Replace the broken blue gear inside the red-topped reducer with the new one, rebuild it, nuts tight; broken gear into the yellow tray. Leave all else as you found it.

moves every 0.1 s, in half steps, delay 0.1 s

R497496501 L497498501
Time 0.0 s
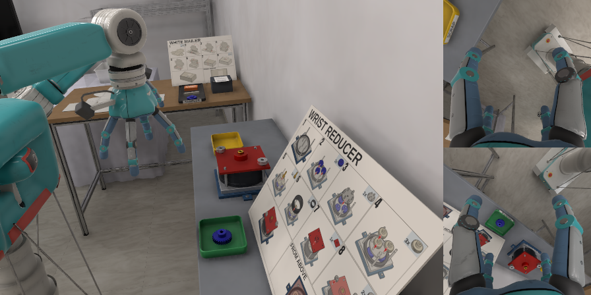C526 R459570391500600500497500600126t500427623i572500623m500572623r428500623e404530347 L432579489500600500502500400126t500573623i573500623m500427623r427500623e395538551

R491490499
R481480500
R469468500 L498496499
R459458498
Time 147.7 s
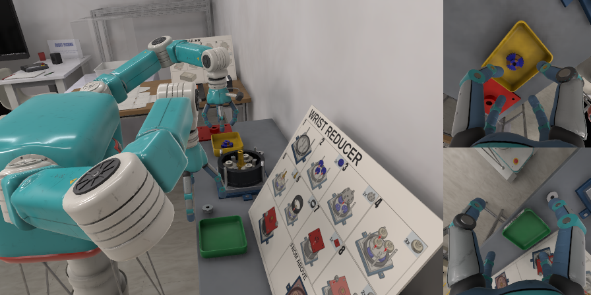C526 R478604401500600500600500508121t500433623i567500623m500567623r433500624e470557330 L491608519500600500509500400068t500546623i535500623m500465623r465500623e443555570

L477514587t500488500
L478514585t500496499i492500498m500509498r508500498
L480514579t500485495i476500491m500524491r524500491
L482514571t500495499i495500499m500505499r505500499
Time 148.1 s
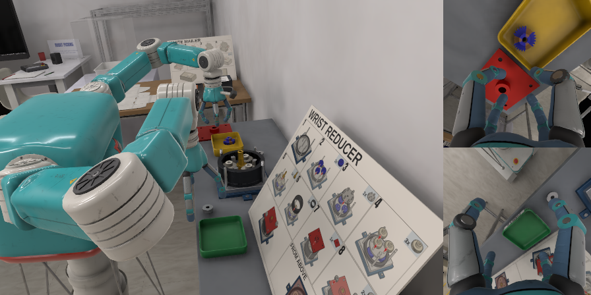C526 R478604401500600500600500508121t500433623i567500623m500567623r433500624e470557330 L487612538500600500509500400051t500535623i529500622m500470622r470500622e429557580

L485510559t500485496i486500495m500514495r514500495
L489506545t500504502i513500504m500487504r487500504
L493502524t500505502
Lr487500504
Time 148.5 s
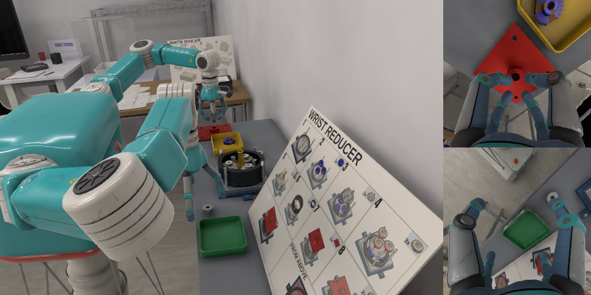C526 R478604401500600500600500508121t500433623i567500623m500567623r433500624e470557330 L484615549500600500509500400035t500526621i522500621m500478621r478500621e421558584

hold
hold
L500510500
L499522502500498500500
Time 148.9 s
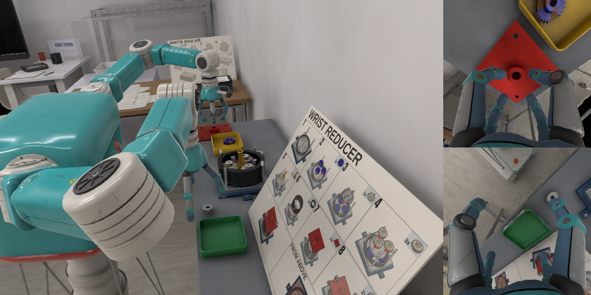C526 R478604401500600500600500508121t500433623i567500623m500567623r433500624e470557330 L484616549500600500509500400050t500532623i531500623m500469623r468500623e420559584

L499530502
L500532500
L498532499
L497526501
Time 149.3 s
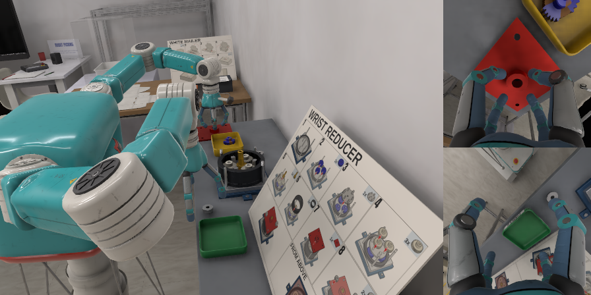C526 R478604401500600500600500508121t500433623i567500623m500567623r433500624e470557330 L484622550500600500510500401050t500532623i531500623m500468623r468500623e421560585

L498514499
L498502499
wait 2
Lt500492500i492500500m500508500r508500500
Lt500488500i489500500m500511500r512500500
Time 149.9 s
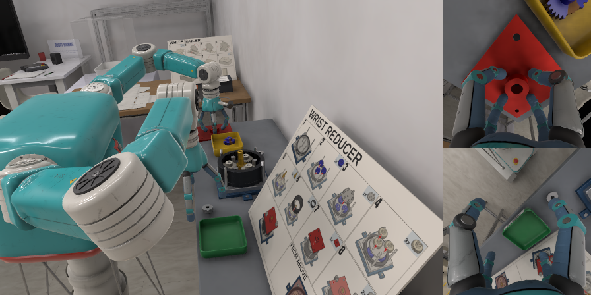C526 R478604401500600500600500508121t500433623i567500623m500567623r433500624e470557330 L484625550500600500510500401050t500532623i531500623m500468623r468500623e421562585

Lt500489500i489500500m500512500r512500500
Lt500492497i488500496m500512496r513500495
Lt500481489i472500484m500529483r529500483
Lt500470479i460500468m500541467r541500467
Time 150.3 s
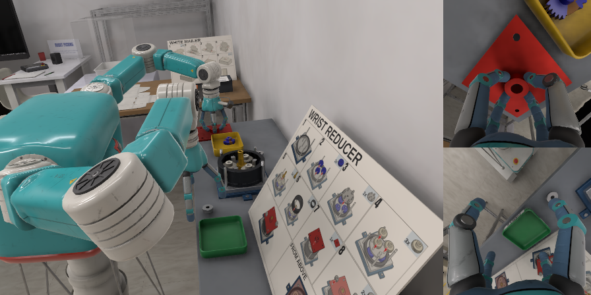C526 R478604401500600500600500508121t500433623i567500623m500567623r433500624e470557330 L484625550500600500510500401034t500523624i524500624m500476624r476500624e421562585

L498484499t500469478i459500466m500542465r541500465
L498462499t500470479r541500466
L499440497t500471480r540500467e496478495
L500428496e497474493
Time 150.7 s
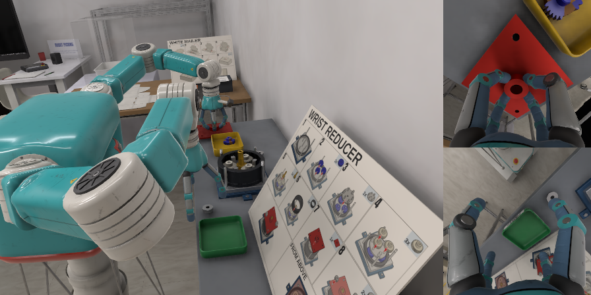C526 R478604401500600500600500508121t500433623i567500623m500567623r433500624e470557330 L484622550500600500510500401031t500521622i523500622m500477622r478500622e421561585

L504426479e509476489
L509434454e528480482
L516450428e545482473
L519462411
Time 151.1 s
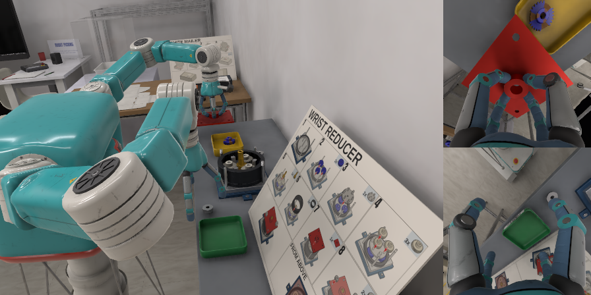C526 R478604401500600500600500508121t500433623i567500623m500567623r433500624e470557330 L485608545500600500510500401031t500521622i523500622m500477622r478500622e423556582

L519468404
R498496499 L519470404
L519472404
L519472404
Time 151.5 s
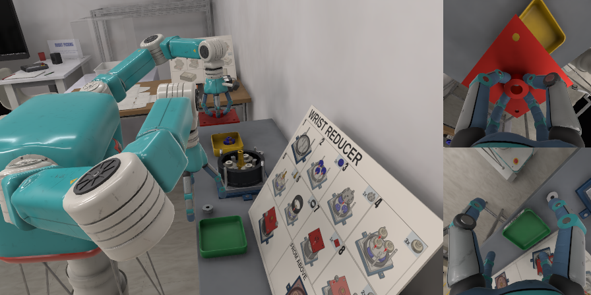C526 R478604401500600500600500508121t500433623i567500623m500567623r433500624e470557330 L490602525500600500510500401031t500521622i523500622m500477622r478500622e437553574

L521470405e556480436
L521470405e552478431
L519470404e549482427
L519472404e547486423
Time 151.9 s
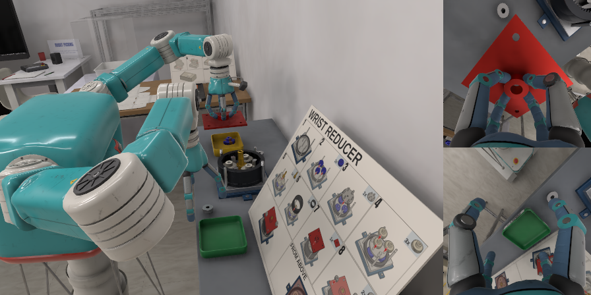C526 R478604401500600500600500508121t500433623i567500623m500567623r433500624e470557330 L496596502500600501510501401031t500521622i523500622m500477622r478500622e452548556

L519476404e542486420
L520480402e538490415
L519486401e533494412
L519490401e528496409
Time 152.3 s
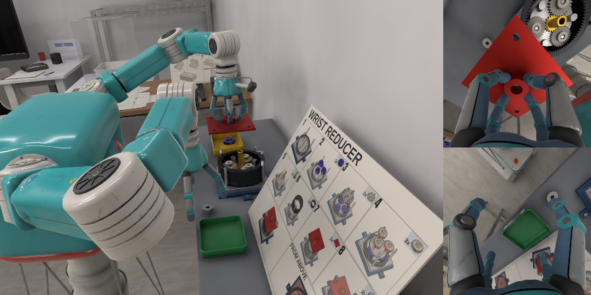C526 R478604401500600500600500508121t500433623i567500623m500567623r433500624e470557330 L500592483500600500510500401031t500521622i523500622m500477622r478500622e459546542

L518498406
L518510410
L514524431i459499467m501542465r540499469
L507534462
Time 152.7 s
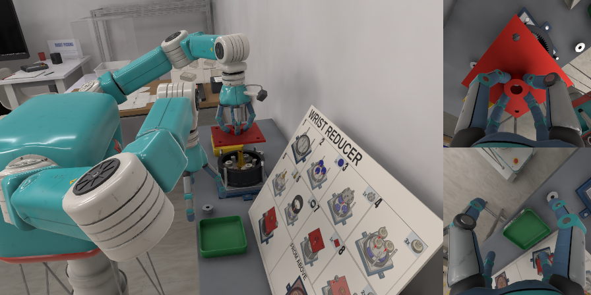C526 R478604401500600500600500508121t500433623i567500623m500567623r433500624e470557330 L504593462499600501510501401031t500521622i523500622m500477622r478500622e465547522

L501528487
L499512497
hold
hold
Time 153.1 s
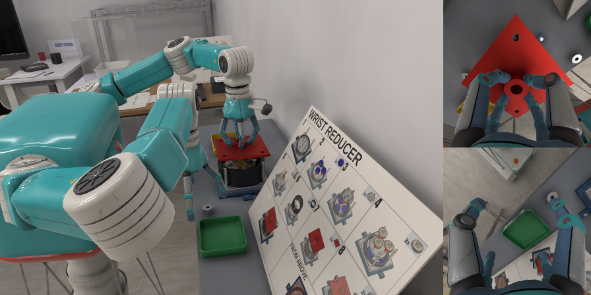C526 R478604401500600500600500508121t500433623i567500623m500567623r433500624e470557330 L506599457500600500510500401031t500521622i522500622m500477622r478500622e467550518

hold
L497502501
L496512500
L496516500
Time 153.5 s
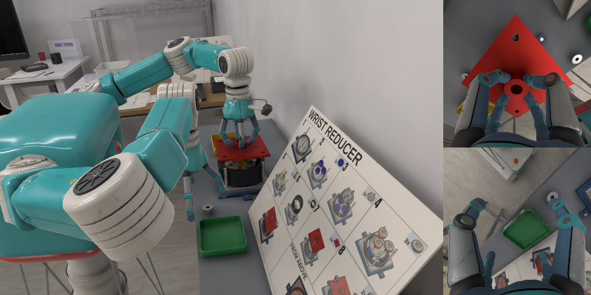C526 R478604401500600500600500508121t500433623i567500623m500567623r433500624e470557330 L506599457500600500510500401031t500521622i522500622m500477622r478500622e467550518

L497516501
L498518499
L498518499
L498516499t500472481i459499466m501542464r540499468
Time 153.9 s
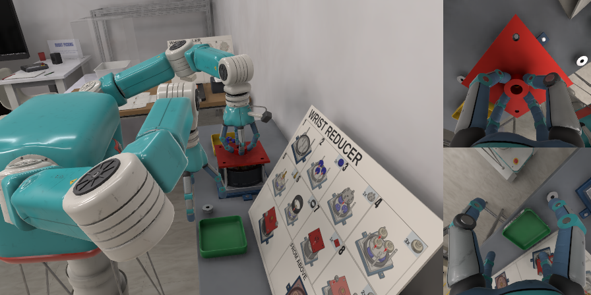C526 R478604401500600500600500508121t500433623i567500623m500567623r433500624e470557330 L506604457500600500510500401031t500521622i522500622m500477622r478500622e468553519

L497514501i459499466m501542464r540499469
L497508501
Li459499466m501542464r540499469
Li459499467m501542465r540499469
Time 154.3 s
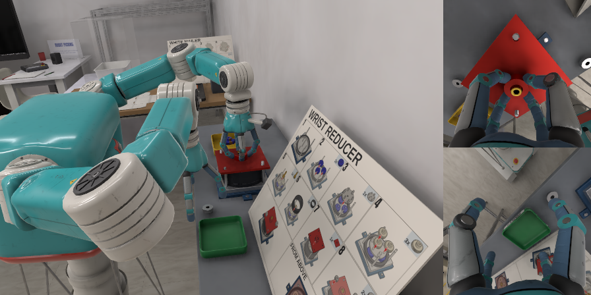C526 R478604401500600500600500508121t500433623i567500623m500567623r433500624e470557330 L506608457500600500510500401031t500521622i522500622m500477622r478500622e468554519

Li459499467m501542465r540499469
Lt500477487i466499477m501535476r533499479
Lt500492497i487499495m500514495r513499495
Lt500501500i501500500m500499500r499500500
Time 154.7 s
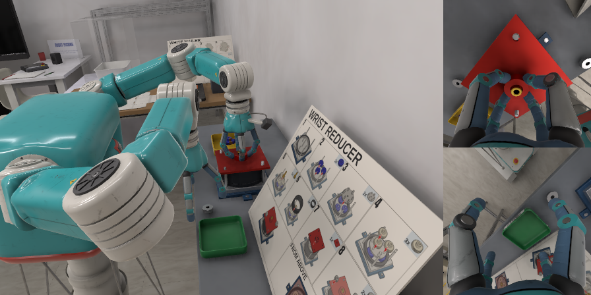C526 R478604401500600500600500508121t500433623i567500623m500567623r433500624e470557330 L506608457500600500510500401031t500521622i523500622m500477622r478500622e468554519

Lt500502500i502500500m500498500r498500500
L497496501t500503500i502500500m500498500r498500500
L497478501t500503500i503500500m500497500r497500500
L501456503500496500500t500506500i505500500m500495500r494500500
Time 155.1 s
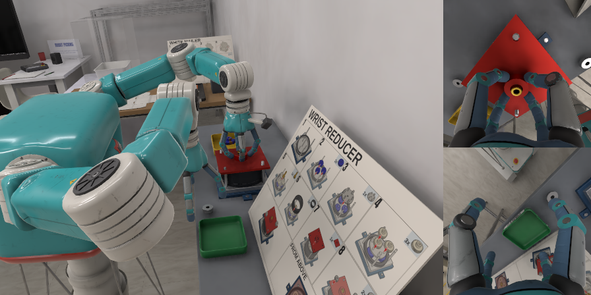C526 R478604401500600500600500508121t500433623i567500623m500567623r433500624e470557330 L506608457500600500510500401037t500524622i525500623m500474623r475500623e468554519

L509444520500476500500i505500500
L516448538500452500500
L524470560500428500500
L530492573500412500500
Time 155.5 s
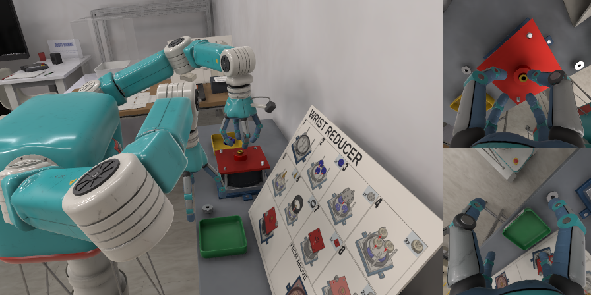C526 R478604401500600500600500508121t500433623i567500623m500567623r433500624e470557330 L508598461500600500528500404047t500530622i530500623m500470623r470500623e466550521

L533506579500404500500t500501500
L533516579500404500500e492496540
L533530577501406498500t500501500
L530542573501410498500t500500501
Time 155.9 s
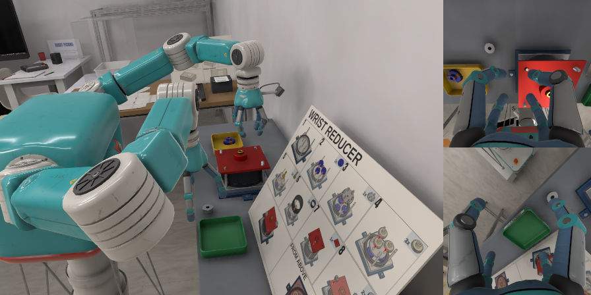C526 R478604401500600500600500508121t500433623i567500623m500567623r433500624e470557330 L516600480500600500587500451048t500531622i531500623m500469623r469500623e464549532

L526562561500426500500
L521570546500444500500
L512560531502462501500
L506542518501478498500
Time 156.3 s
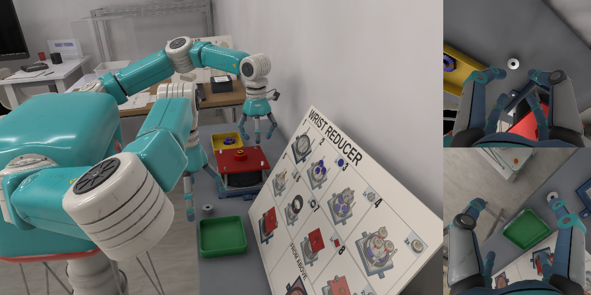C526 R478604401500600500600500508121t500433623i567500623m500567623r433500624e470557330 L521614492500600500600500500048t500531623i531500623m500469623r469500623e465555537

L500520507501490498500
hold
L498498499500500500500
hold
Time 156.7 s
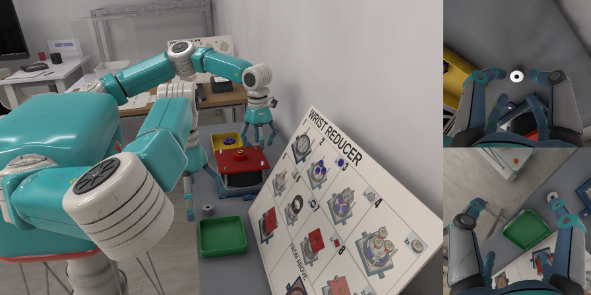C526 R478604401500600500600500508121t500433623i567500623m500567623r433500624e470557330 L522618494500600500600500508048t500531623i531500623m500469623r469500623e465556538

hold
hold
L499512502
L500528504
L498536503
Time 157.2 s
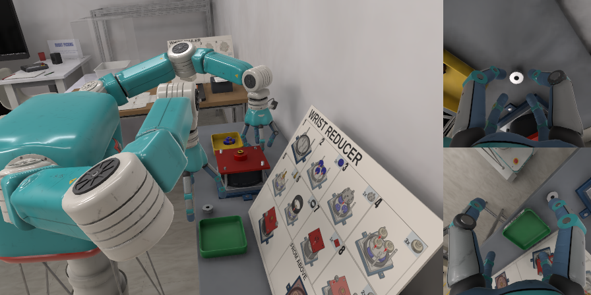C526 R478604401500600500600500508121t500433623i567500623m500567623r433500624e470557330 L522620494500600500600500508048t500531623i531500623m500469623r469500623e465557538

L497532501
L498518499
hold
hold
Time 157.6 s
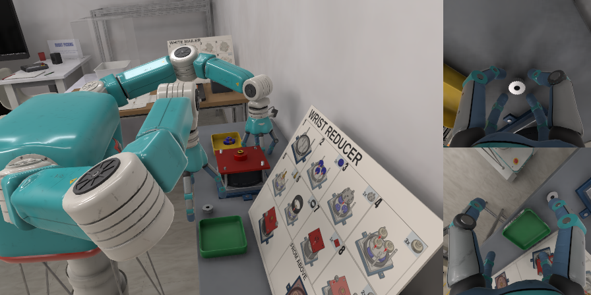C526 R478604401500600500600500508121t500433623i567500623m500567623r433500624e470557330 L522626494500600500600500508048t500531623i531500623m500469623r469500623e466560538

L497496501
Lt500495500i497500500m500504500r503500500
Lt500487499i489500500m500511500r511500500
Lt500487499m500511500r511500500
Lt500488500i489500500m500512500r512500500
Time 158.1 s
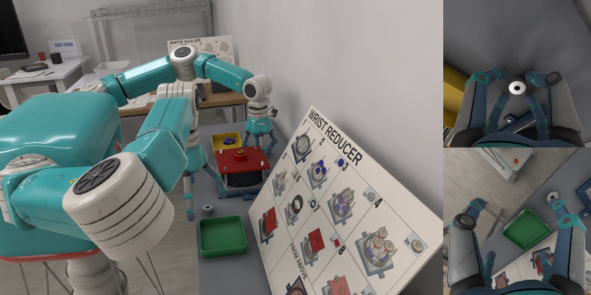C526 R478604401500600500600500508121t500433623i567500623m500567623r433500624e470557330 L522626494500600500600500508035t500523623i526500623m500475623r474500623e466560538

Lt500496500i490500500m500505500
Lt500500501i495500500m500501500
Lt500498499i499500500m500503499r502500499
Lt500485492i482500489m500521489r520500489
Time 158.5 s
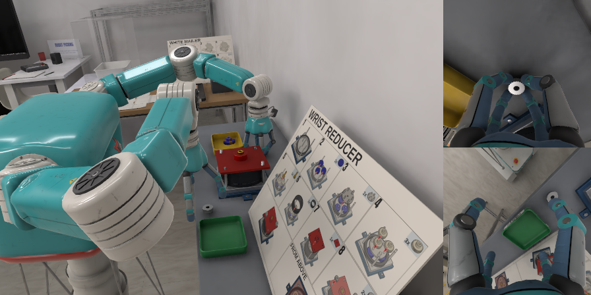C526 R478604401500600500600500508121t500433623i567500623m500567623r433500624e470557330 L522626494500600500600500508025t500518624i519500624m500479624r481500624e466560538

Lt500474483i467500475m500536475r535500475
Lt500468475i459500462m500543461r542500462
L498494499i460500464m500543461
L498476499t500470477
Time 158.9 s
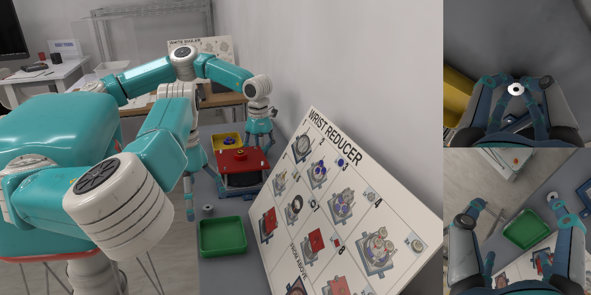C526 R478604401500600500600500508121t500433623i567500623m500567623r433500624e470557330 L522626494500600500600500508020t500514622i516500622m500481623r483500622e466560538

L495454497500494500500i461500465
L484434488500478500500t500471478
L470424477500458500500
L456422464500440500500
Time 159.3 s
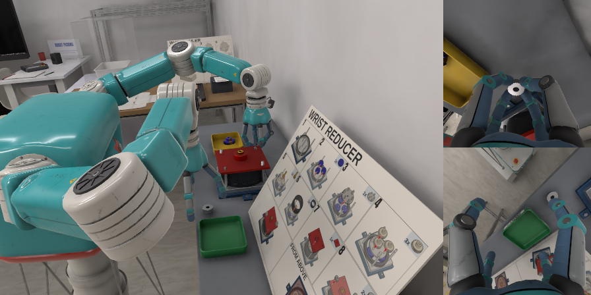C526 R478604401500600500600500508121t500433623i567500623m500567623r433500624e470557330 L520616492500600500598500519020t500514622i516500622m500481623r484500622e465556538

L447430456500424500500e479440489
L440452452500414500500e479444485
L437472450500410500500e480452483
L437482450499408502500e482456480
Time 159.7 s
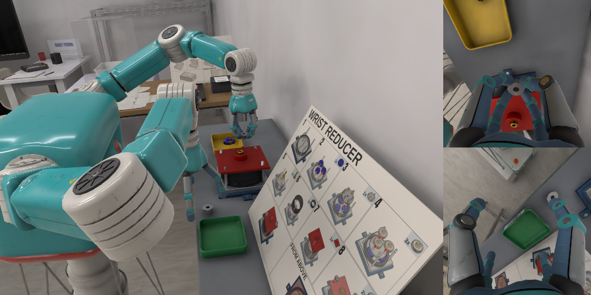C526 R478604401500600500600500508121t500433623i567500623m500567623r433500624e470557330 L508604483500600500572500569020t500514622i516500622m500481623r484500622e460543536

L440484449499408502500
L442486450500414500500
L447492456500424500500
L462500470500444500500
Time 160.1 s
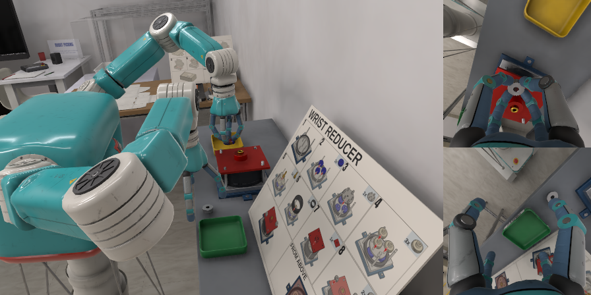C526 R478604401500600500600500508121t500433623i567500623m500567623r433500624e470557330 L496602472500600501515499599020t500514622i516500622m500481623r484500622e456534531

L477510484499466502500
L488506493499484502500
hold
L498498499
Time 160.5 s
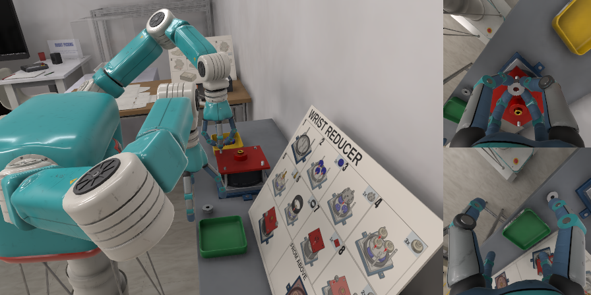C526 R478604401500600500600500508121t500433623i567500623m500567623r433500624e470557330 L492603469500600500492500600020t500514622i516500622m500481623r484500622e455531528

hold
hold
hold
L498502503
L500510504
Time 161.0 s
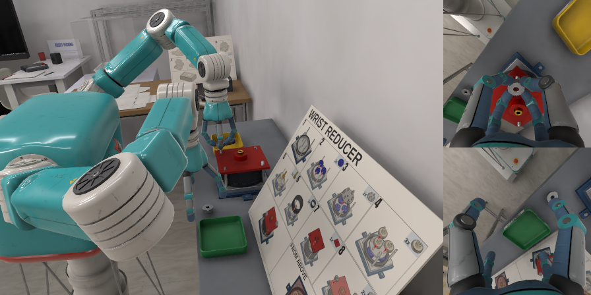C526 R478604401500600500600500508121t500433623i567500623m500567623r433500624e470557330 L492604469499600500492500600020t500514622i516500622m500481623r484500622e455531528

L500514504
L497512501500508500500i461499465m500543460r540499462
L498506499501550498500i461499465r540499462
L500502500501594498500i461499465r540499462
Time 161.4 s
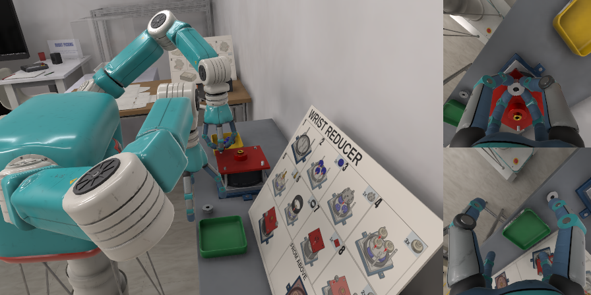C526 R478604401500600500600500508121t500433623i567500623m500567623r433500624e470557330 L492606469500600500495500600020t500514622i516500622m500481623r484500622e456532528

L500500500500614500500i461499465m500543461r540499463
L500500500500620500500i461498465r540499463
L498500499500620500500i461498465r540499463
L499500497500620500500i461498465r540498463
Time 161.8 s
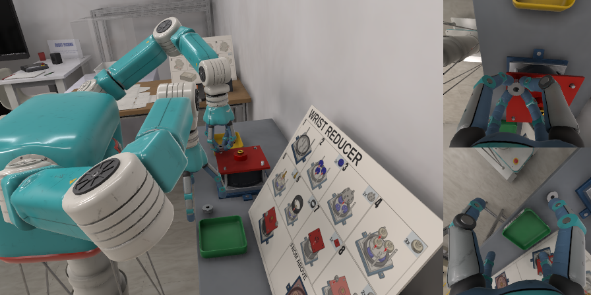C526 R478604401500600500600500508121t500433623i567500623m500567623r433500624e470557330 L492607469500600500566500575020t500514622i516500622m500481623r484500622e459538532

L499500497500620500500i461498466r540498463
L498500496501620498500t500471479i461498465r540498463e510522504
L497500498501620498500i461498465r540498463
L497500498500622500500i461498465r540498463
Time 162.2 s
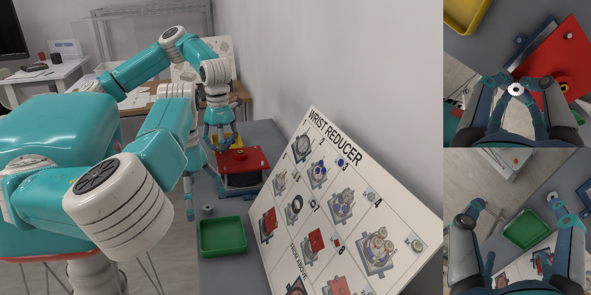C526 R478604401500600500600500508121t500433623i567500623m500567623r433500624e470557330 L493607468500600500600500495020t500514622i517500622m500481623r484500622e461544534

L495500497500622500500i461498465r540498463
L495500497500620500500i461498465r540498463
L494500499500620500500i461498465r540498463
L494500499500620500500i461498465r540498463e507520504
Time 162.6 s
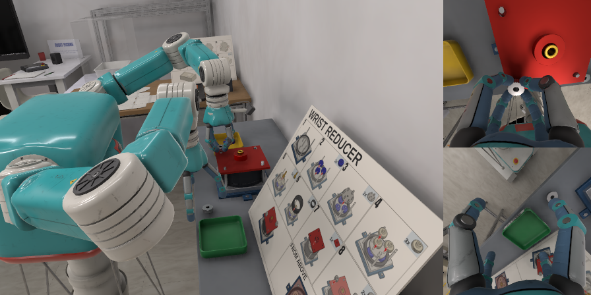C526 R478604401500600500600500508121t500433623i567500623m500567623r433500624e470557330 L492607468500600500549500413020t500514622i517500622m500481623r484500622e464551535

L494500499500620500500i461498465r540498463
L493500500500620500500i461498465r540498463
L494500501498620499500i461498465r540498463
L494500501500620500500i461498465r540498463
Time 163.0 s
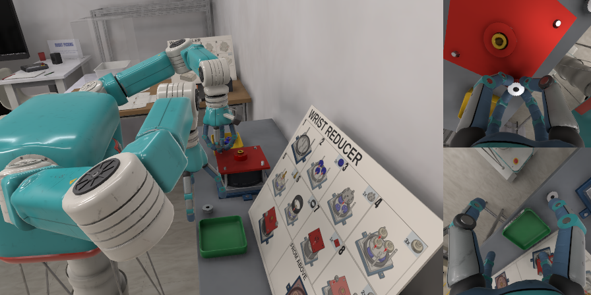C526 R478604401500600500600500508121t500433623i567500623m500567623r433500624e470557330 L492607468500600500473500404020t500514622i517500622m500481623r484500622e465554535

L494500501500620500500i461498465r540498463e504518505
L496500502500620500500i461498465r540498463
L496500502500620500500i461498465r540498463
L496500502500620500500i461498465r540498463
